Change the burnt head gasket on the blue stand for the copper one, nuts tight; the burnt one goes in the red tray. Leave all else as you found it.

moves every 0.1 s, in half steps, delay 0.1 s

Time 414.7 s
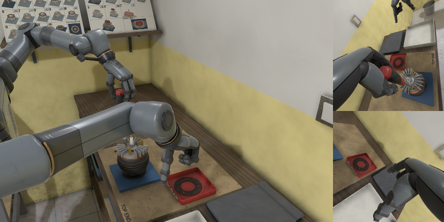C525 R505611402500600500569500573070t517487622i529605624m506543574r487540566e426556320 L454594488499600501408499539039t517481624i526426625m506425625r487460563e355547546

L500500500502396499500
L502500499502390499500
L502500499502386499500e580464458
L502498499502386499500e585454442
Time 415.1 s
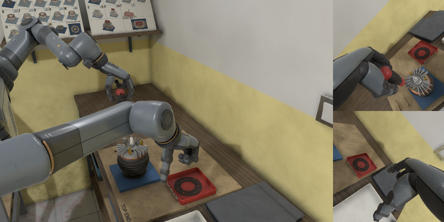C525 R504611403500600500569500573070t517487622i529605624m506543574r487540566e426556320 L453594488499600500406499465040t517481624i526425625m506425625r487460566e363542542

L501498497502386499500e585452430
L499498498503386501500t500495500i500504500m500505500
L497500499501388502500t500489500i499510500m500510500e567448408
L499502498501406502500t500497500i500501500m500501500e540434400
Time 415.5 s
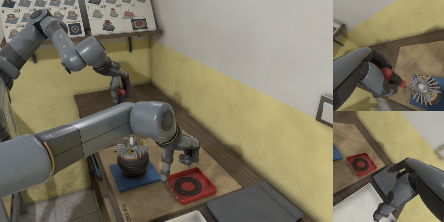C525 R505611402500600500569500573070t517487622i529605624m506543574r487540566e426556320 L454594488501600500465500406038t517481624i526426625m506426625r487460566e380534529

L499496498503448501500t500492498i500504499m500503499r500500499e514452432
L497496499503502501500t501488497i500506498m500504498r500500497
L497500504500560500500t501484496i499509498m500509497e463494529
L498500505498596501500r500500497
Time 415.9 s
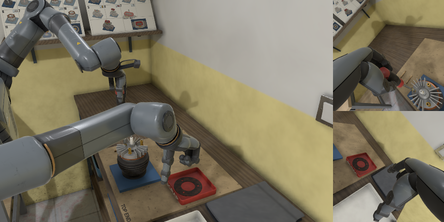C525 R505612402499600500569500573070t517487622i529605624m506543574r487540566e426556320 L454594487500600501503501400025t517472623i526431624m506431624r487460565e384524516

L497500504498610501500m500507498r500500497
L498500501498614501500r500500497
L499500498500616500500r500500497
L499500498500614500500r500500497
